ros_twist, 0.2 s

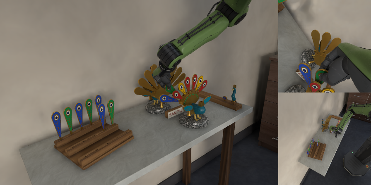R 185 -528 984, -46 -25 -85, 37 -93 7, 0, tips 15 39 124, 24 53 125, 7 54 125, -10 37 63. Base. Camera 475 323 1317, -18 -91 -37, -98 21 -6

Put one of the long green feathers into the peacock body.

twist: {linear: {x: 0.003, y: -0.001, z: -0.001}, angular: {x: 0.02, y: 0.00, z: 0.00}}
gripper: {position: 0.000}
thumb: {thumb_x: -0.005, thumb_y: -0.031, thumb_z: 0.013}
index: {index_x: 0.003, index_y: 0.014, index_z: 0.005}
middle: {middle_x: 0.002, middle_y: 0.012, middle_z: 0.008}
ring: {ring_x: 0.000, ring_y: 0.000, ring_z: 0.000}
cmd_vel: {linear: {x: 0.000, y: 0.000}, angular: {z: 0.00}}
